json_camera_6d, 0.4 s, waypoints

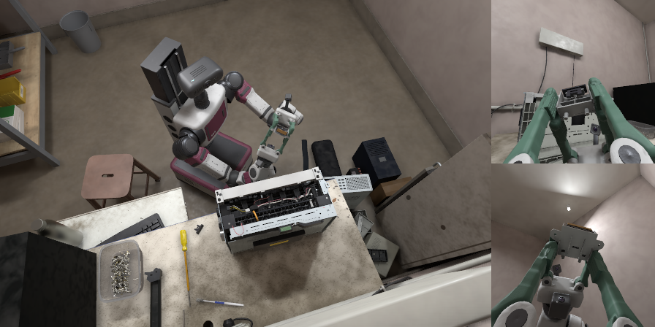R 130 -116 1164, 36 -73 -57, 91 41 6, 49. L 142 -140 1139, -15 46 -87, -91 -41 -5, 48. Camera 1216, -3 -42 -90
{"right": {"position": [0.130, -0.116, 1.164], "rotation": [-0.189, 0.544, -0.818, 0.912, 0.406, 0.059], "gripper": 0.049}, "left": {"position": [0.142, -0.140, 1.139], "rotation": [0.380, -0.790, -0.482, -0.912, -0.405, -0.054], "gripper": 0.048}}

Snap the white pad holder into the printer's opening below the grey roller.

{"right": {"position": [0.130, -0.116, 1.164], "rotation": [-0.188, 0.544, -0.818, 0.912, 0.406, 0.061], "gripper": 0.043}, "left": {"position": [0.142, -0.139, 1.139], "rotation": [0.380, -0.790, -0.481, -0.912, -0.406, -0.054], "gripper": 0.060}}
